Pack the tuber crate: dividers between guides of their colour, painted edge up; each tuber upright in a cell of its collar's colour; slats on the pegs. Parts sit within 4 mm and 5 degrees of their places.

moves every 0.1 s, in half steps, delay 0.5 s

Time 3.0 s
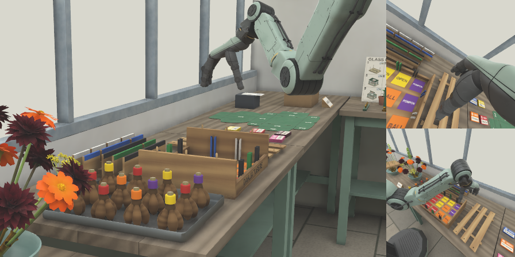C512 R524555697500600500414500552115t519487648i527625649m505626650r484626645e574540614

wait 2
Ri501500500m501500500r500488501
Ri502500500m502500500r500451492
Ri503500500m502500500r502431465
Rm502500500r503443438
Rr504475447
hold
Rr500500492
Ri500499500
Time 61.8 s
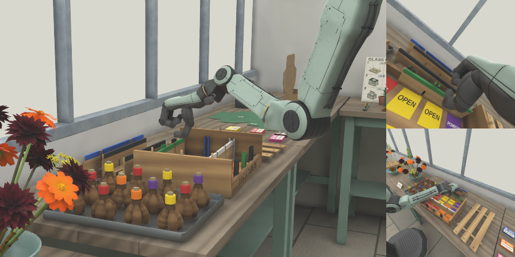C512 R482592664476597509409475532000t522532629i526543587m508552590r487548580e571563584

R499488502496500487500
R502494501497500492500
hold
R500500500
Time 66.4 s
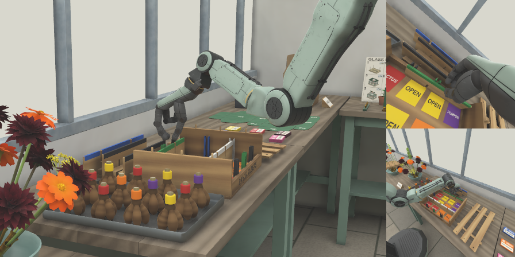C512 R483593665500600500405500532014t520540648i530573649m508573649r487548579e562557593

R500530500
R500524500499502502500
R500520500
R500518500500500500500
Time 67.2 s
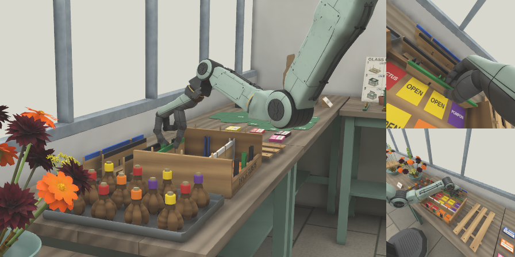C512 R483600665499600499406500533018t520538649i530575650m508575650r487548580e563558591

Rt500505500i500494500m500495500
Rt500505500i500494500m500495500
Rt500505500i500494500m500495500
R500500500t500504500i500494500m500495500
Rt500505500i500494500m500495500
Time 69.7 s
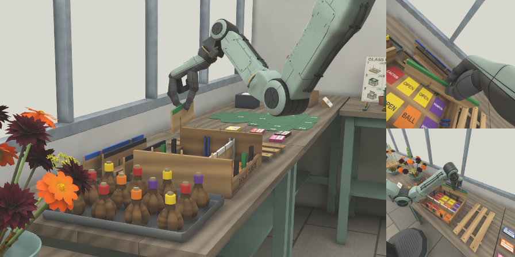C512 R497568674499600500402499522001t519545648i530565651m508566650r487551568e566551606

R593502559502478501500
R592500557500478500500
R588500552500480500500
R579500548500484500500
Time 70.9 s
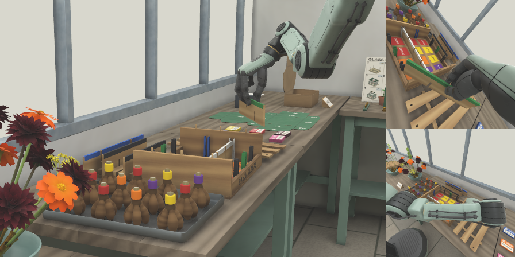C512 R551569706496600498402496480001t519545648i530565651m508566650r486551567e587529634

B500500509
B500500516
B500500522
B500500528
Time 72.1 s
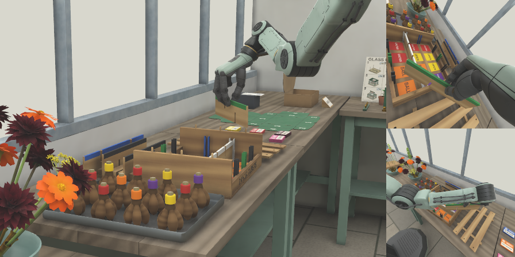C512 R525569695497600498406496465001t519545648i530565651m508566650r486551567e573529629

B500500565
B500500567
B500500568
B500500569
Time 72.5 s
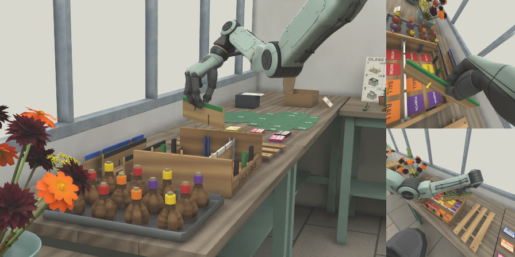C512 R500569678497600498414496449001t519545648i530565651m508566650r486551567e558529621

B500500568
B500500568
B500500567
B500500565
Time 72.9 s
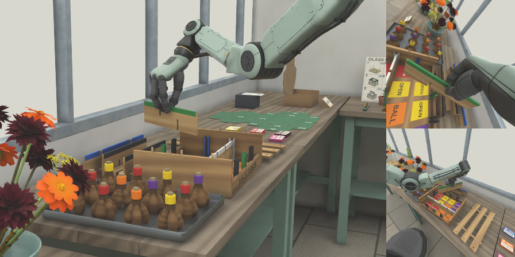C512 R474569652498600497426496433001t519545648i530565651m508566650r486551567e543529609

B500500563
B500500560
B500500557
B500500553
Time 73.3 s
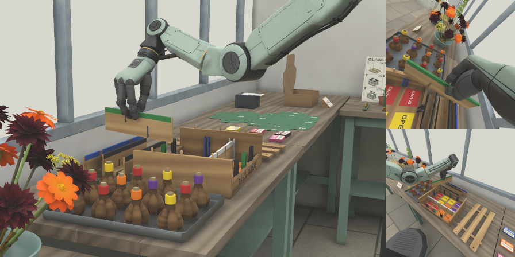C512 R454569622498600497442497419001t519545648i530565651m508566650r486551567e530529593

B500500548
B500500544
R501500503 B500500539
B500500533
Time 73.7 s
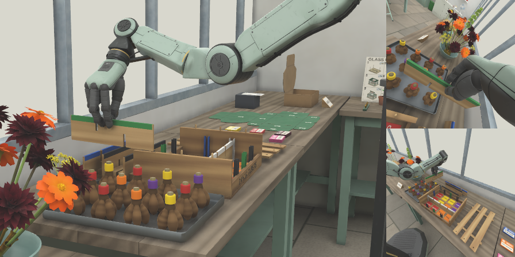C512 R442569591499600497458497409001t519545648i530565651m508566650r486551567e522529578

B500500527
B500500522
B500500516
R501498503 B500500510
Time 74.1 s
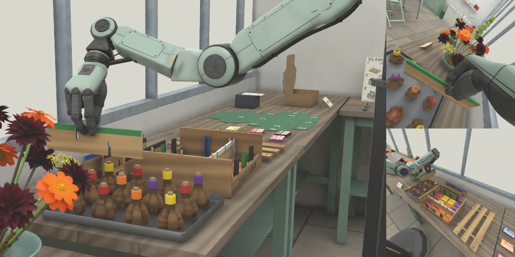C512 R436569568499600497471497404001t519545648i530565651m508566650r486551567e517529565

hold
B495500503
B488500507
Rt502511497i499493497m500494497 B479500512
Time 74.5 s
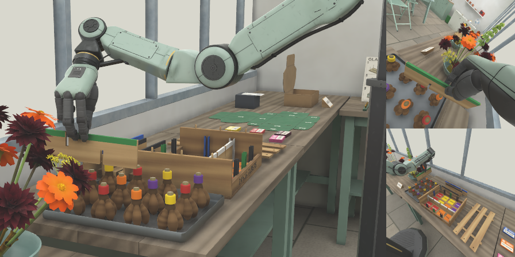C512 R435569556499600497477497403001t519545648i530565651m508566650r486551567e516529559

B471500517
B464499521
B458499526
R501498498 B452499528
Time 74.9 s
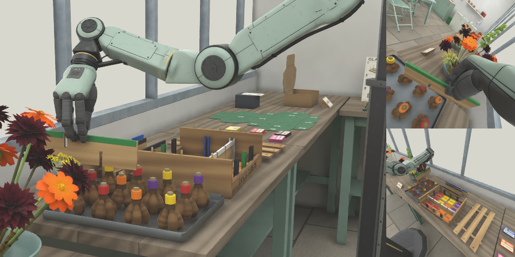C512 R436570555500600497479497402001t519545648i530565651m508566650r486551567e517529559

B447499531
B444498534
B441498536
B439498535
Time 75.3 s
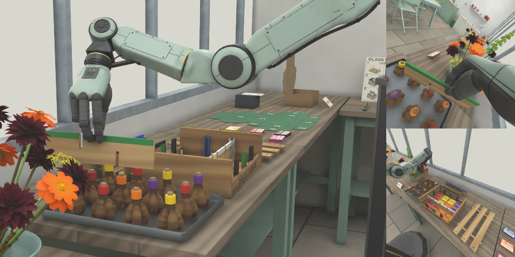C512 R448569553500600496485496401001t520545649i531565650m508566650r486551567e529529562

B438498535
R500500500 B438498536
R500500500 B440498535
B443498534
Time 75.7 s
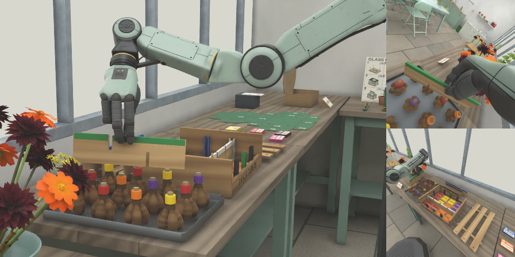C512 R467569551500600496495496400001t520545649i531565650m508566650r486551567e546529568

B447498532
B451498528
B456499524
B463499520
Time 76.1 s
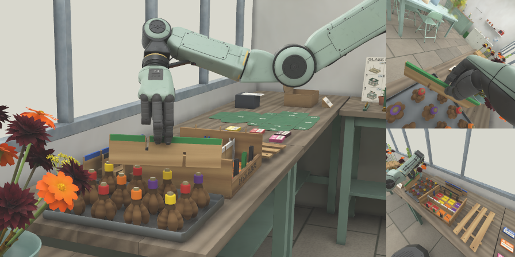C512 R489569552500600496506496400001t520545649i531565650m508566650r486551567e565529578

B471499518
R498502499 B478499513
B486499507
hold
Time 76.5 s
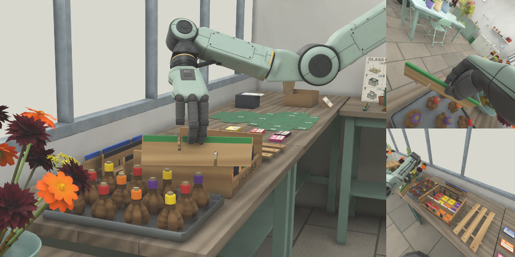C512 R505569554501600497515496401001t520545649i531565650m508566650r486551567e579529586

B499500496
B500500487
B500500476
R500496504 B500500465
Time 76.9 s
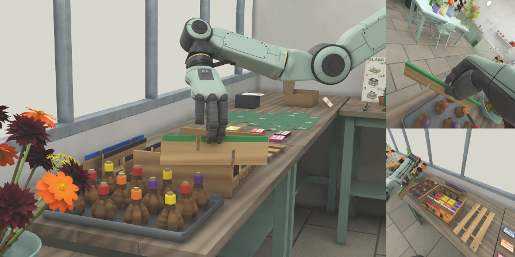C512 R513569556501600496519496402001t520545649i531565650m508566650r486551567e586529591

B500500456
R500500504 B500500449
B500500444
R500500500 B500500440
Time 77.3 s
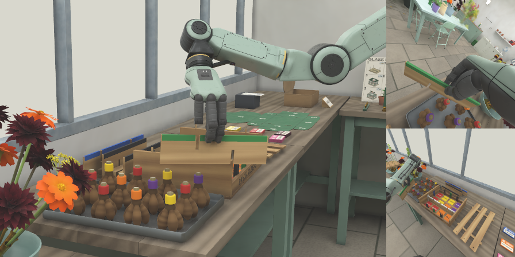C512 R511569562501600497516497401001t520545649i531565650m508566650r486551567e585529595

R500498500500502500500 B500500438
B500500438
B500500441
B500500445
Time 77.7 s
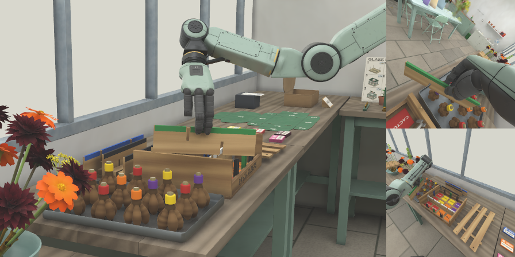C512 R505569589500600496501496400001t520545649i531565650m508566650r486551567e583529610

B500500451
B500500458
B500500467
B500500477
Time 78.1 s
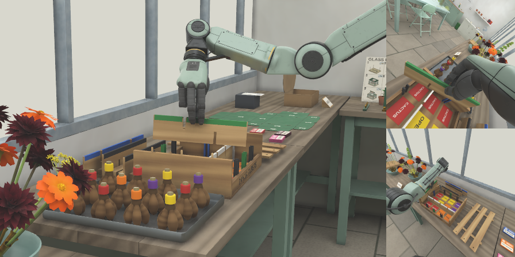C512 R504569622500600496481496402001t520545649i531565650m508566650r486551567e585529628

R500500496 B500499488
hold
R500498496
Rt503511496
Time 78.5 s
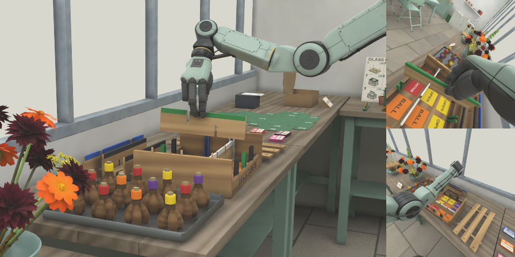C512 R506569645499600496468496405001t520545649i531565650m508566650r486551567e587529640

R500500500500498500500
hold
hold
hold
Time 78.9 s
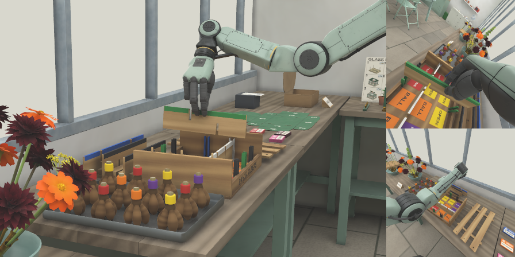C512 R507569648499600497466496406001t520545649i531565650m508566650r486551567e588529642

R498508499499502497500 B500500500
R498518499
R496528498497502496500
R496534498498504495500
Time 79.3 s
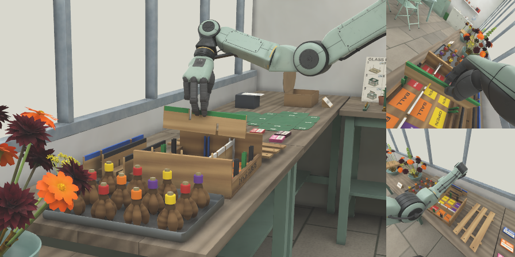C512 R507569648499600496467496406001t520545648i531565650m508566650r486551567e588529642

R496532498
R499528497499502497500
R501524498
R500518500
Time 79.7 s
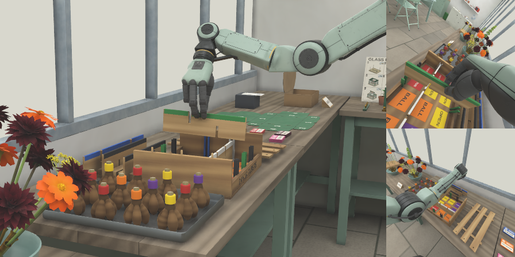C512 R506573647501600495466496406001t520545648i531565650m508566649r486551567e587528642

R500516500
R500514500
R502516501
R500516500
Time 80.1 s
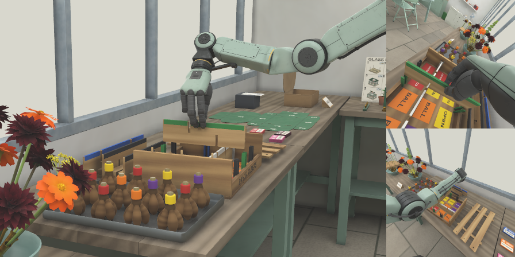C512 R506580647504600494464496407001t520545648i531565650m508566649r486551567e587527642

R500510500
hold
hold
R501508498
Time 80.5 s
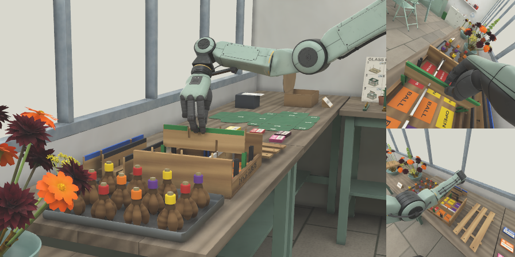C512 R506583647504600494464496407001t520545648i531565650m508566649r486551567e587528642

R501520498499500502500
R500526500
R499526502
R500520500
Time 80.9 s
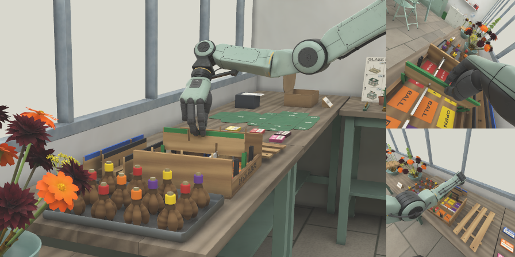C512 R506585647504600494464496407001t520545648i531565650m508566649r486551567e587528642

R500516500
R500516500
R502520501
R500526500
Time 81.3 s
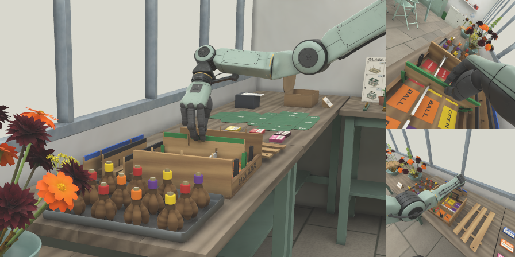C512 R506590647503600494464495407001t520545648i531565650m508566649r486551567e587527642

R501530498
R501526498
R500520500
R499510502
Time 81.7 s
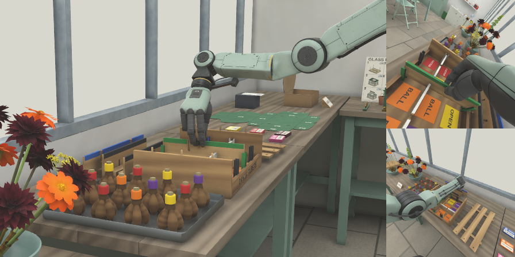C512 R506594647503600494464495407001t520545648i531565650m508566649r486551567e586527642

hold
hold
hold
R501500498t501506499i499497499m500497499
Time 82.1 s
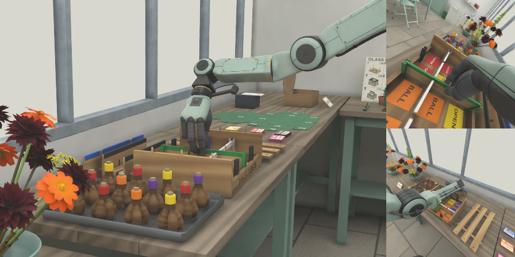C512 R506600647503600494464495407001t520545648i531565650m508566649r486551567e585524643

R500502500t501500500i500499500m500499500
Rt500499500i500501500m500501500
R500500500
Rt500500499i500501500m500501500
Rt500499500i500501500m500502500
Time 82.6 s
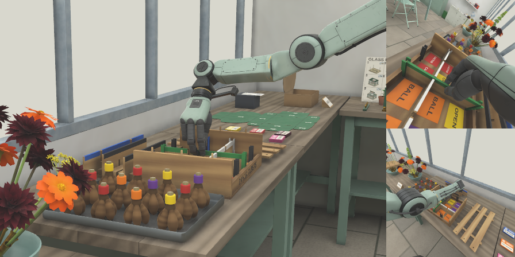C512 R506600647503600494464495407001t520545648i531565650m508566649r486551567e585524643

R500496500t500495500i500505500m500505500r500500501
R500488500t500494500i500508500m500507500r500498506
R500470500r501497508
R499450497t500499500r501497508
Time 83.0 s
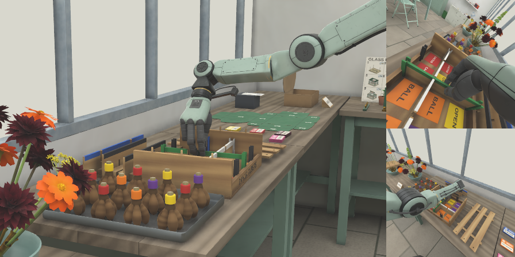C512 R506601647503600494464495407005t520543649i531566650m508567650r486551567e585524643

R491436491500508500500r500499506
R484432483501518498500r500500504
R476446476503528499500
R468470470503534499500t499500500r500500501
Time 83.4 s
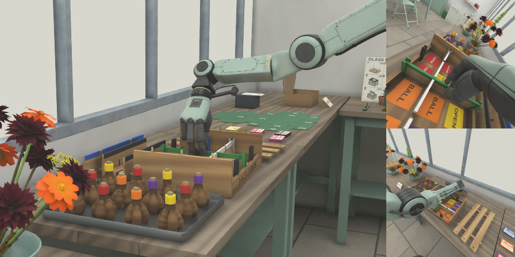C512 R506599647503600494464496407016t520538648i531573650m508573650r486550571e586526643

R466488466500536500500r500500501
R466496466500538500500
R466500466502538501500
R465500468504538502500
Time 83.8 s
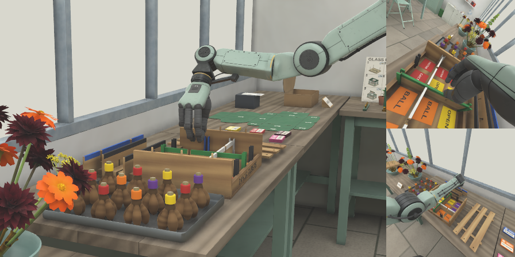C512 R503585645502600495455496411018t520538648i531575650m508575650r486548579e589531639

R464500466502538501500
R464500466502538501500
R465500468503538499500
R466500466503538499500
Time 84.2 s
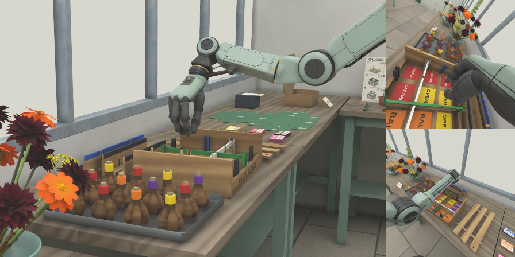C512 R496583638502600495432498426018t519538648i531575650m508575650r487548580e591537633

R466500466504538502500
R466500466504538502500
R465500468504538502500
R465500468504538502500
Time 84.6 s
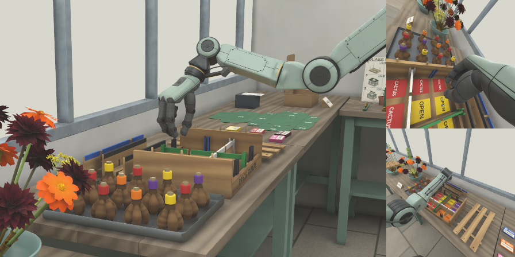C512 R488583631501600496414499449018t519538648i531575650m508575650r487548580e591540626

R467500467502536501500
R468500470502532501500
R475500478503526499500
R483500485503518499500
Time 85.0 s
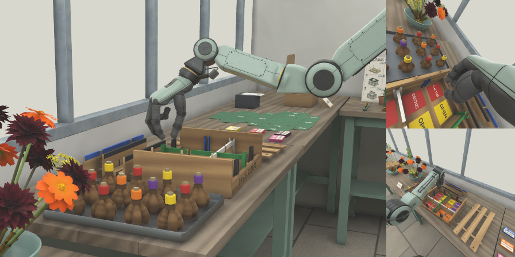C512 R480582624500600498403500476018t519538648i531575650m508575650r487548580e590541618

R491500491502510501500
R497498496
hold
hold
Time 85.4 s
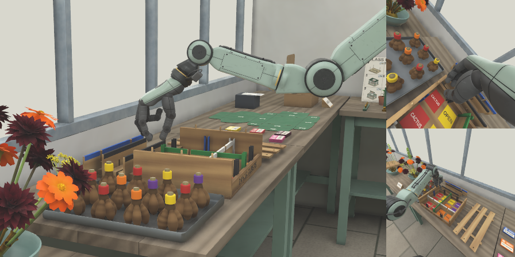C512 R473583617500600499400500502018t519538648i531575650m508575650r487548580e587539612

hold
B504500495
R500500500 B515500484
B528499471
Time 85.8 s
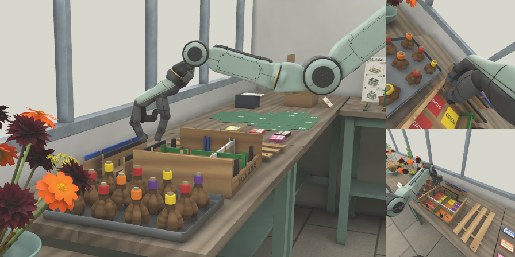C512 R471583616500600500400500509018t519538648i531575650m508575650r487548580e586538610

R493506501 B539499459
B547498452
R496504503 B551498447
B552498445
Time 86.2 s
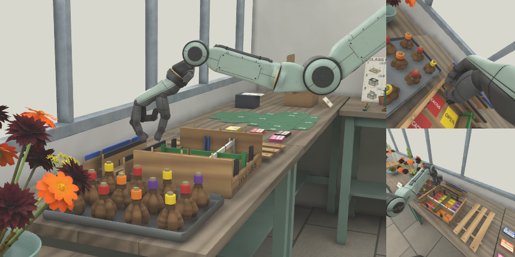C512 R470582619500600500401500511018t519538648i531575650m508575650r487548580e584538611

B548498448
R502498501 B542498454
B532499465
R503496499 B520499479
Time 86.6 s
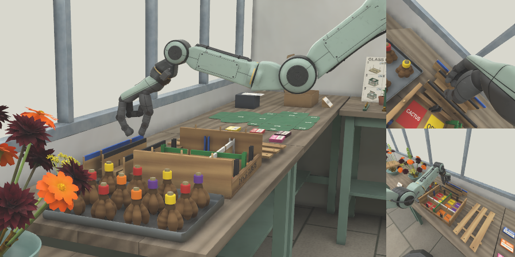C512 R454583642500600501403500525018t519538648i531575650m508575650r487548580e567538617

R505496496
R505494496
hold
hold
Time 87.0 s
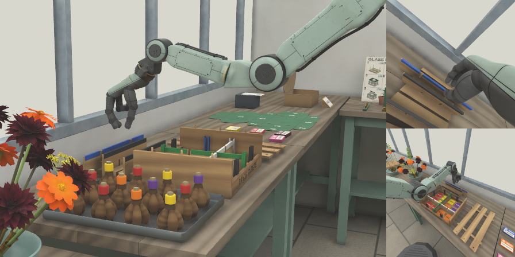C512 R443583665501600500407500538018t519538648i531575650m508575650r487548580e551538625

hold
hold
hold
hold
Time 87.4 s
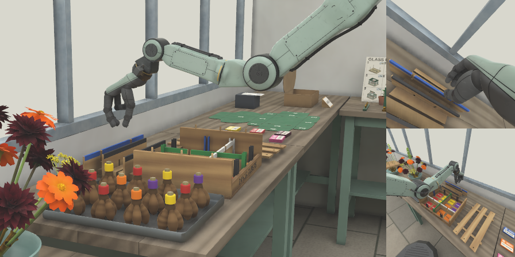C512 R443582667500600500408500539018t519538648i531575650m508575650r487548580e550538626

hold
hold
R498522499
R498544499
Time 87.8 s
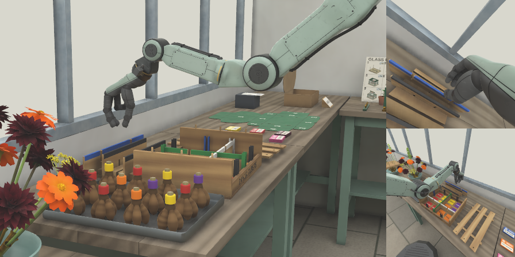C512 R442583667500600500408500539018t519538648i531575650m508575650r487548580e550538626

R500558500
R500560500
R500552500
R500540500
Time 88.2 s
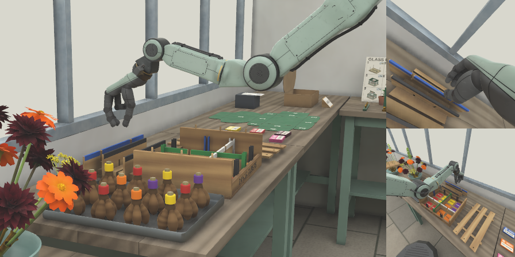C512 R442584667500600500408500539018t519538648i531575650m508575650r487548580e550538626

R500526500
R500520500
R500510500
hold
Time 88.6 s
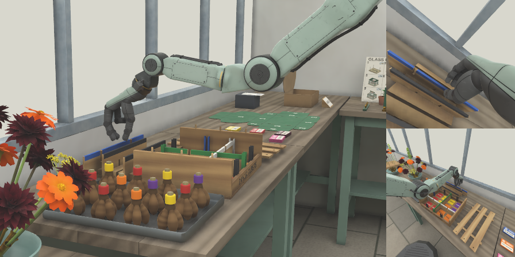C512 R442597667501600500408501539018t519538648i531575650m508575650r487548580e550539626

hold
R500500500t500501500i500497499m500498500
R500502500t500504500i500493499m500495500
Rt500504500i500494500m500495500
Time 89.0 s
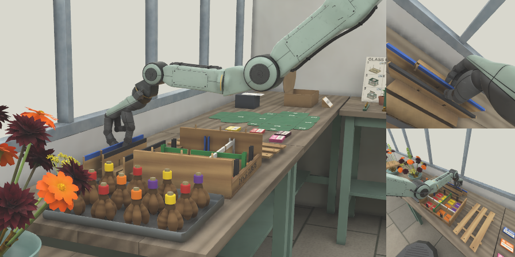C512 R442601667500600500408500539018t519538648i531575650m508575650r487548580e550538626

Rt500504500i500496500m500495500
Rt500504500i500495500m500495500
Rt500504500i500495500m500495500
Rt500504500i500495500m500494500
Rt500503499i499499499m500499499
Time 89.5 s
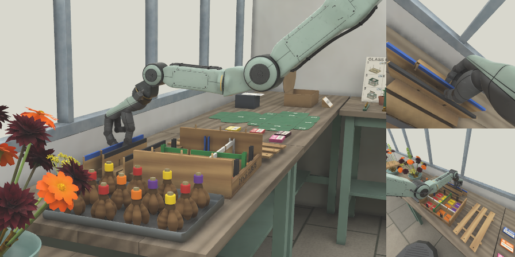C512 R442602667500600500408500539012t519540648i531570650m508571650r487548580e550538626

Rt501509497i498497498m499497497r500501497
R501498498t502514495i498494497m499495496r500500496
R500486500
R500472500t502513495i499492497m500493497r500500497
